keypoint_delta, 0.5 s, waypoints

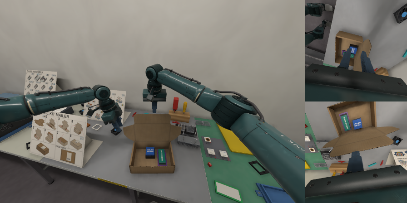R 10 318 452, 0 100 9, -100 0 0, 0. L -177 389 398, 21 98 2, -3 -1 100, 28. Base. Camera 643, 0 50 86, 100 0 0

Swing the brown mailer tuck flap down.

R500501500505499501496499501 L494510550503500496500499495 B500500500
